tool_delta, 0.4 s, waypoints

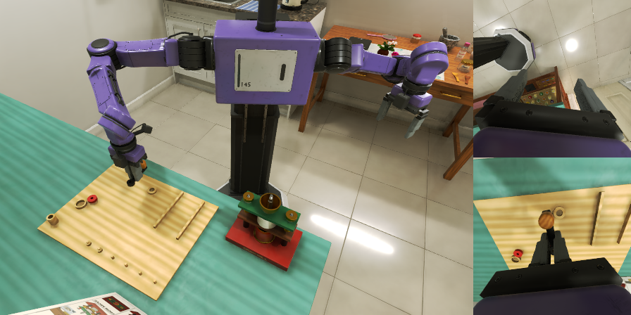R -313 646 587, 0 100 0, 93 0 -36, 13. L 510 502 686, 0 100 0, 50 0 -87, 94. Base. Camera 1553, 1 69 72, 100 -2 0

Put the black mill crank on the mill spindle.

R510666444500500483487 L500500500 B500500500
